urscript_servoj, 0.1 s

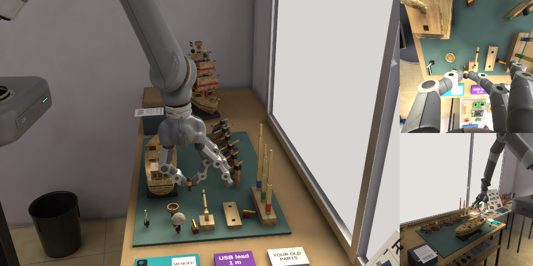R joints -19 38 -22 121 31 26 -45, 531 4 141, 8 1 -100, 99 11 8, 8, tips 0 -18 175, 30 99 175, 0 13 177, -30 95 176. Torso joints 845. Base. Camera 598 -830 668, -4 90 -43, 100 3 -3
servoj([-0.3362, 0.6579, -0.3777, 2.1187, 0.5420, 0.4498, -0.7912])
rq_move(242)
set_thumb([0.000, -0.018, 0.175])
set_index([0.030, 0.099, 0.175])
set_middle([0.000, 0.013, 0.177])
set_ring([-0.030, 0.095, 0.176])
set_torso([0.845])
set_base([0.000, 0.000, 0.0000])

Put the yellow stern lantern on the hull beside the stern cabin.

servoj([-0.4456, 0.5745, -0.4227, 2.2283, 0.5462, 0.4348, -0.7395])
rq_move(255)
set_thumb([0.000, -0.005, 0.169])
set_middle([0.000, -0.009, 0.167])
set_ring([-0.030, 0.094, 0.177])
